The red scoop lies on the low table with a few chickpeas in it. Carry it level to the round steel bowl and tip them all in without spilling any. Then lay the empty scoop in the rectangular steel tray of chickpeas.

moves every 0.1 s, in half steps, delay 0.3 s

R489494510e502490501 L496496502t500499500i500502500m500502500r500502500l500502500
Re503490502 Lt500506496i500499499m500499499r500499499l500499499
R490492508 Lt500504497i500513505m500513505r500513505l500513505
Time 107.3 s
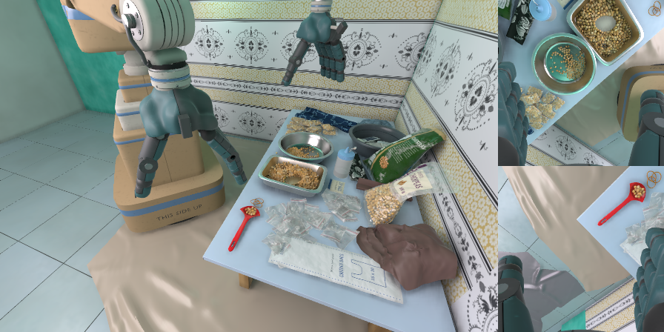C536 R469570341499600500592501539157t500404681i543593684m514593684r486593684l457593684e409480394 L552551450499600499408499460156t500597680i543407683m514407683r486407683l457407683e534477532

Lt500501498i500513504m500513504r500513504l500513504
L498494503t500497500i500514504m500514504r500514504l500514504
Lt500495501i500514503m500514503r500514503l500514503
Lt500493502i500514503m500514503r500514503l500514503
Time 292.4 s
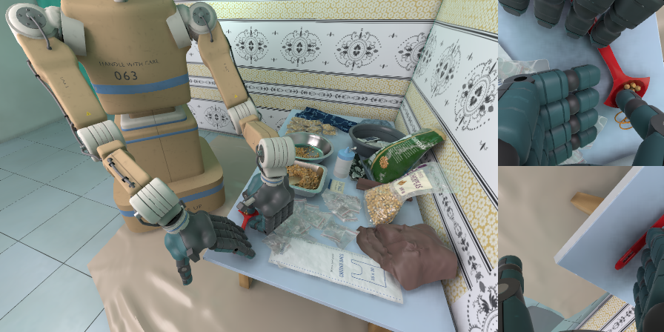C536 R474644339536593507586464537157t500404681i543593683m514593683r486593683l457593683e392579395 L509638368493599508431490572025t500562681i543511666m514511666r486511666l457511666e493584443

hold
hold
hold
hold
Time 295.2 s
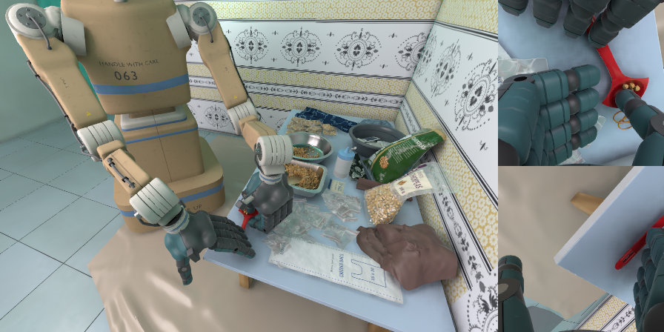C536 R474644339536593507586464537157t500404681i543594683m514594683r486594683l457594683e392579395 L509637368494600507431491572025t500561681i543511666m514511666r486511666l457511666e493585444

L496496502
hold
L496496502
Ri500489503
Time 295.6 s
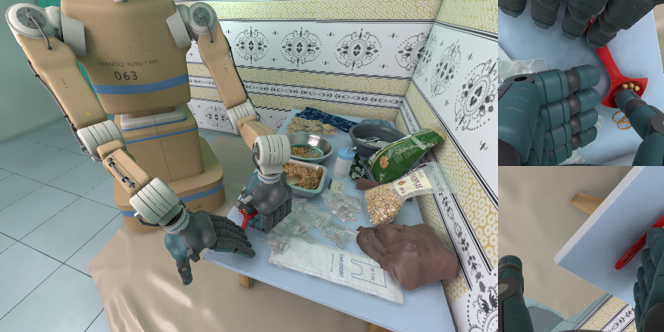C536 R474644339536593507586464537157t500404681i543594683m514594683r486594683l457594683e392579395 L509637368495600506431492572025t500561681i543511666m514511666r486511666l457511666e493585444

L496494502
hold
L499492502
L499490502
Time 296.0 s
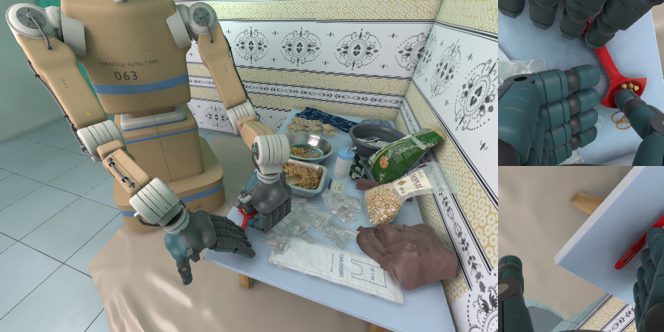C536 R474644339536593507585464537157t500404681i543593684m514593684r486593684l457593684e392579395 L508637369495600506432492572024t500561681i543511666m514511666r486511666l457511666e492585444

L499486502
L500484500
L501482498
L502480497
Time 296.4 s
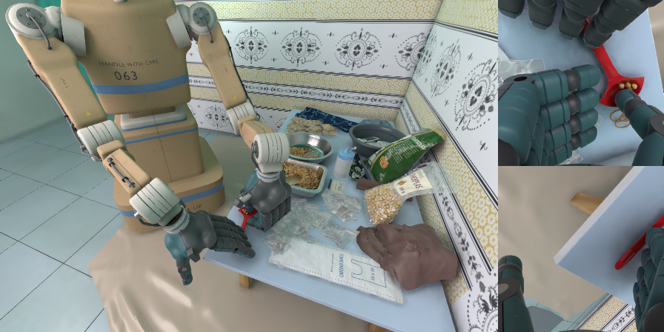C536 R474644339536593507586464537157t500404681i543593683m514593683r486593683l457593683e392579395 L508636369495600506432492572025t500561681i543511666m514511666r486511666l457511666e492585444

L502480497
L502482497
L501484498
L500488500
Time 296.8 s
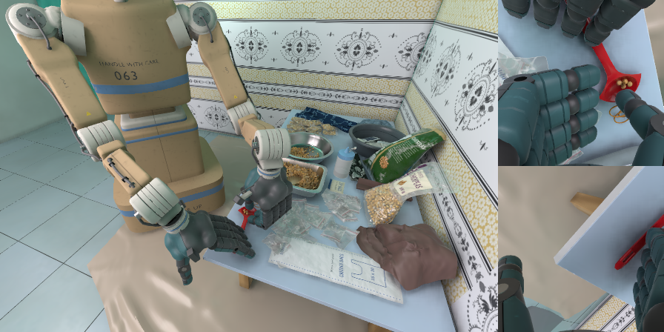C536 R474644339536593507586464537157t500404681i543593683m514593683r486593683l457593683e392579395 L509633368495600506432492572025t500561681i543511666m514511666r486511666l457511666e494584443

Ri500490504
hold
hold
hold
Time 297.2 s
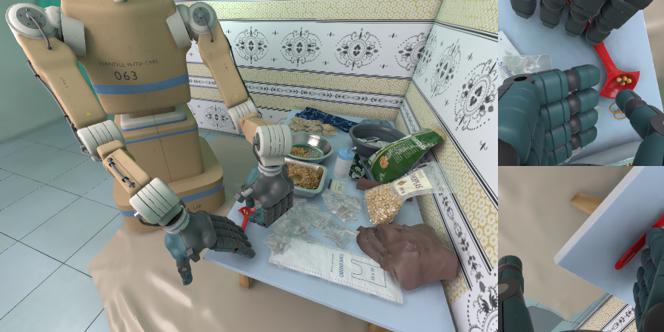C536 R474644339536593507586464537157t500404681i543593683m514593683r486593683l457593683e392579395 L509631368495600506432492572025t500561681i543511666m514511666r486511666l457511666e494584443

R496496500
R496488500 L500496500501496503500
R492478497 L500496500502492504500
R488466497i500491503 L500496500504490505500
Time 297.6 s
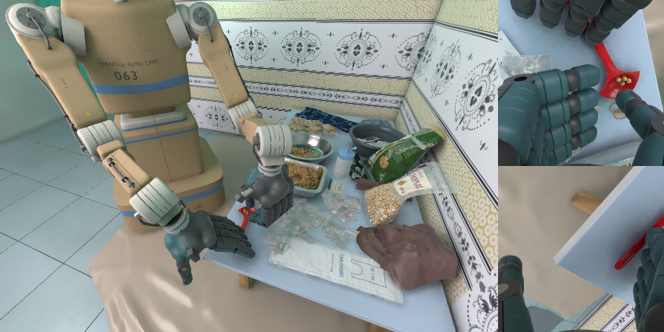C536 R474644339536593507586464537157t500404681i543593684m514593684r486593684l457593684e392579395 L509631368495600506432492572025t500561681i543511666m514511666r486511666l457511666e494584443

R478456490i500498500 L498496499505488508500
R466452486i500501499 L499494497505486508500
R452454479i500502499 L499494494505484508500
R439458473 L495496492506482509500
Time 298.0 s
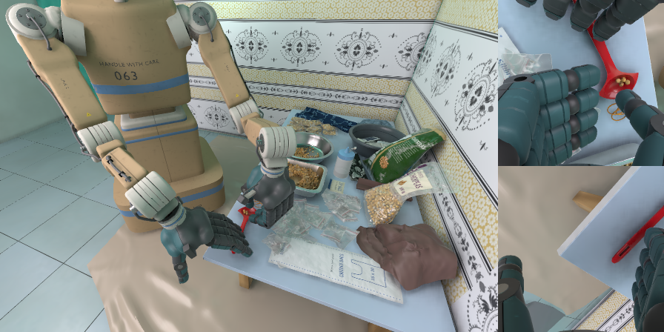C536 R471638338535594505586466537157t500404681i543591684m514591684r486591684l457591684e391580395 L509631367490599509427487567025t500561681i543511666m514511666r486511666l457511666e496582441

R427464465 L496496488505480510500
R420466461 L497496486505480510500
R416472461 L497498486505480510500
R418480462 L495498485505480510500
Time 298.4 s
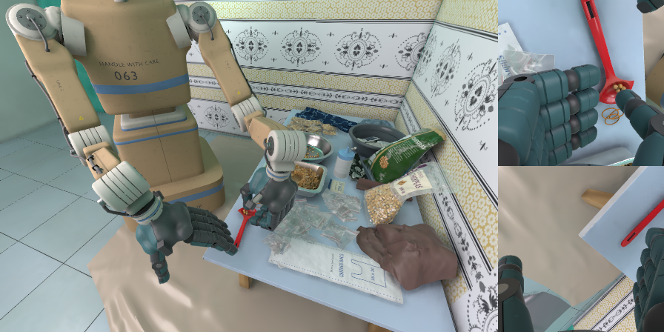C536 R458629332535594505586466537157t500404681i543593684m514593684r486593684l457593684e383582392 L508631365481598511420478556025t500561681i543511666m514511666r486511666l457511666e498578438

R424488466 L494500484505480510500
R436490471 L494502484506482509500
R454494480 L495502485505482508500
R470496488 L496502488505484508500
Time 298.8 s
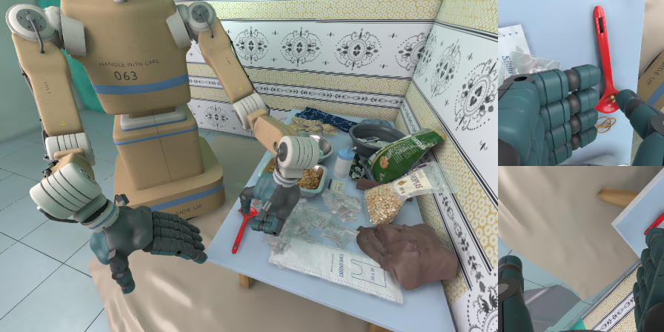C536 R441625323535593505586466538157t500404681i543593684m514593684r486593684l457593684e370583385 L508631362472595513415469542025t500561681i543511666m514511666r486511666l457511666e500573433

R486496496 L498502489503486507500
L496500491501490506500
R500496500 L496500495502492504500
hold
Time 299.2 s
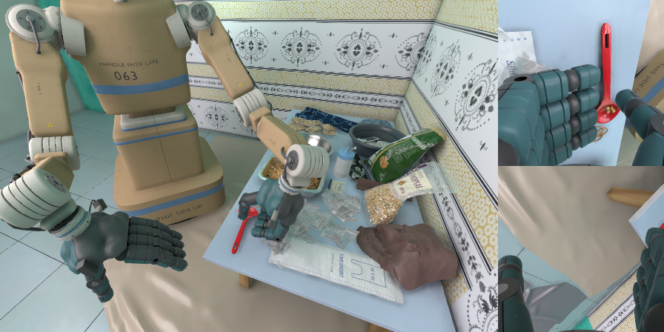C536 R434625320535594505586466537157t500404681i543593684m514593684r486593684l457593684e364583383 L507633359464592513413462530025t500561681i543511666m514511666r486511666l457511666e501568429

L497496501500498500500
hold
hold
hold
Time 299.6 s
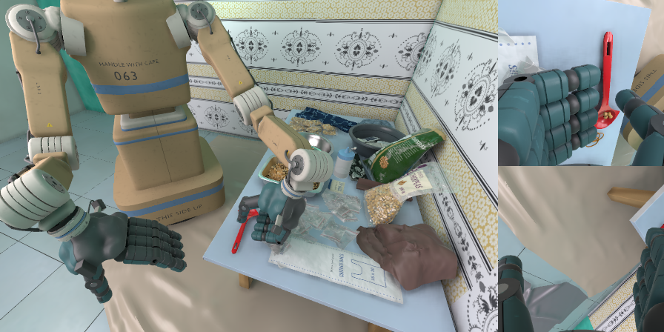C536 R434625320535594505586466537157t500404681i543593684m514593684r486593684l457593684e364582383 L506633357462592513412460526025t500561681i543511666m514511666r486511666l457511666e501567427

hold
R499498502
L500496504
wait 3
L491494504
L482496505
L467500510
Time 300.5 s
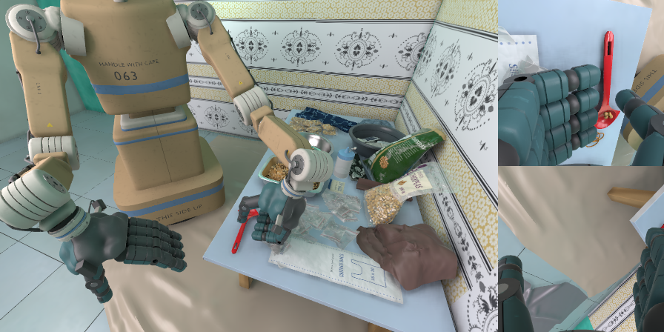C536 R434625320535594505586466537157t500404681i543593684m514593684r486593684l457593684e365582383 L506634358462592512412460526025t500561681i543511666m514511666r486511666l457511666e501567427

L459504512
L464520508
L480532506
L491530504
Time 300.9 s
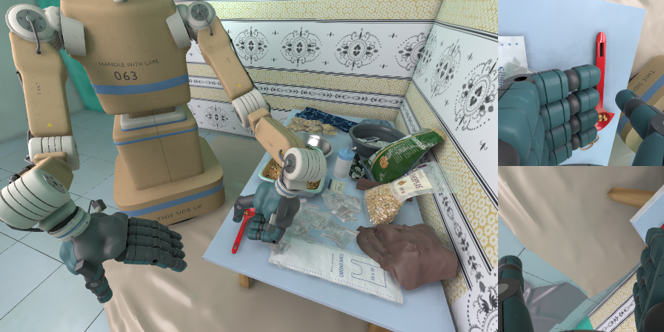C536 R434625320535594505586466537157t500404681i543593684m514593684r486593684l457593684e364583383 L501634359462592512412460526025t500561681i543511666m514511666r486511666l457511666e498572430

L498518503
R501496503 L499504502
L499498502
hold
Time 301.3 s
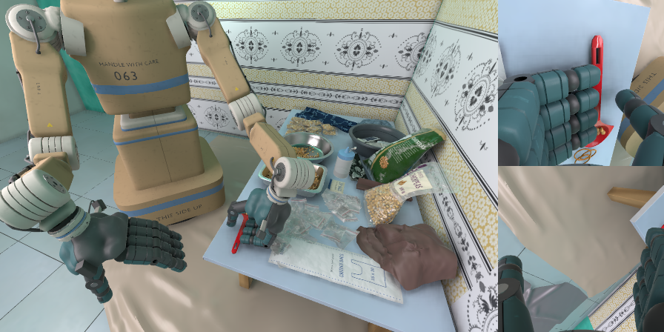C536 R434625320535594505586466537157t500404681i543593684m514593684r486593684l457593684e365582383 L498641359462592513412460526025t500561681i543511666m514511666r486511666l457511666e496573430

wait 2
L499500502
L501504503
L498504503
L499502502498500499500
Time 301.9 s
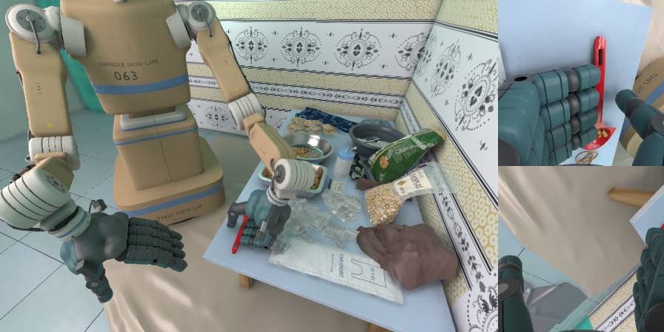C536 R434625320535594505586466537157t500404681i543593684m514593684r486593684l457593684e365583383 L498641359462592512412460526025t500561681i543511666m514511666r486511666l457511666e496573430

L499502502
L499502502
L498496503i500499501m500499501r500499501l500499501
L498494503i500498502m500498502r500498502l500498502
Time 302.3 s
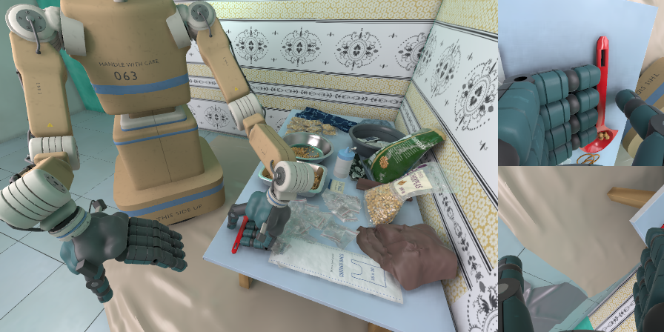C536 R434625320535594505586466537157t500404681i543593684m514593684r486593684l457593684e365583383 L498643359462592512412460526025t500561681i543511666m514511666r486511666l457511666e496573430

Li500497502m500497502r500497502l500497502
hold
hold
hold
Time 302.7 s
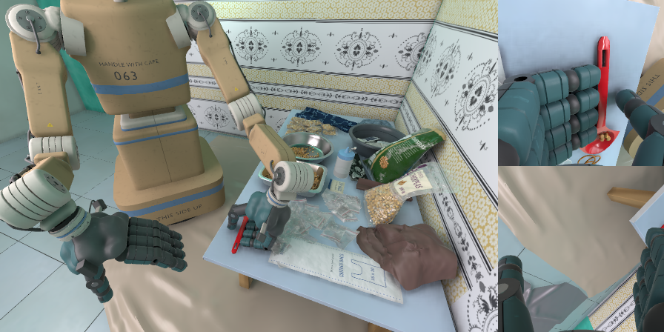C536 R434625320535594505586466537157t500404681i543593684m514593684r486593684l457593684e365583383 L498643359462592512412460527025t500561681i543511666m514511666r486511666l457511666e496573430

Li500499500m500499500r500499500l500499500
Li500500499m500500499r500500499l500500499
Li500501499m500501499r500501499l500501499
Li500502499m500502499r500502499l500502499
Li500502500m500502500r500502500l500502500
hold
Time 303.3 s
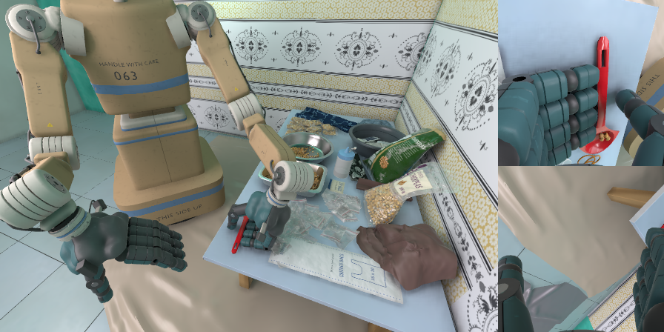C536 R434625320535594505586466537157t500404681i543593684m514593684r486593684l457593684e365583383 L498643359462592512412460526025t500561681i543511665m514511665r486511665l457511665e496573430

Li500500501m500500501r500500501l500500501
Lt500493500i500499501m500499501r500499501l500499501
hold
Lt500493500i500498500m500498500r500498500l500498500
Lt500493500
Lt500493500
Lt500493499
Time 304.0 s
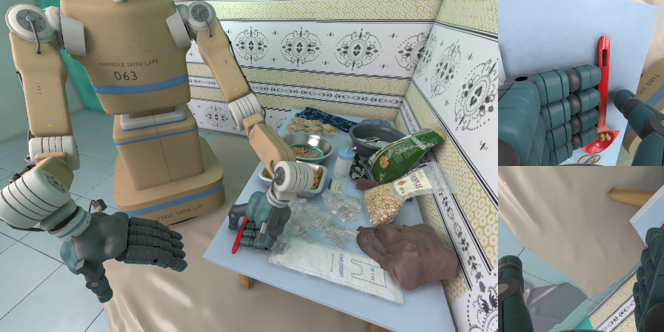C536 R434625320535594505586466537157t500404681i543593684m514593684r486593684l457593684e365583383 L498643359462592512412460526020t500556681i543511666m514511666r486511666l457511666e496573430

Lt500493500i500499501m500499501r500499501l500499501
Lt500494500i500500501m500500501r500500501l500500501
Lt500495500
Lt500494500i500501500m500501500r500501500l500501500
